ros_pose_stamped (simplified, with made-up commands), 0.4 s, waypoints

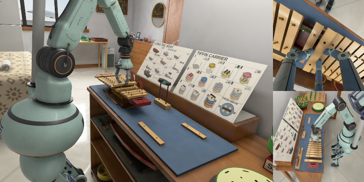R 389 149 137, 0 -3 -100, 1 100 -3, 29, tips 0 -23 147, 19 12 146, -18 12 147. Base. Camera -144 -860 501, 49 80 -34, 86 -50 7
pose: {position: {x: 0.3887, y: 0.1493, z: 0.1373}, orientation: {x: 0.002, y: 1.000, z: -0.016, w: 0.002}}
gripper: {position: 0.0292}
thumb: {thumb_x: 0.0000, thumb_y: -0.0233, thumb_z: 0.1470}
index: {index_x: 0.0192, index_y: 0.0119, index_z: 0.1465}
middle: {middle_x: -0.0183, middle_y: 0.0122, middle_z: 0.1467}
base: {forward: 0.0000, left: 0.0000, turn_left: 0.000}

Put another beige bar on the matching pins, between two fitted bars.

pose: {position: {x: 0.3881, y: 0.1491, z: 0.1269}, orientation: {x: 0.002, y: 1.000, z: -0.013, w: 0.002}}
gripper: {position: 0.0152}
thumb: {thumb_x: 0.0000, thumb_y: -0.0138, thumb_z: 0.1433}
index: {index_x: 0.0169, index_y: 0.0060, index_z: 0.1454}
middle: {middle_x: -0.0163, middle_y: 0.0069, middle_z: 0.1459}
base: {forward: 0.0001, left: 0.0005, turn_left: 0.000}
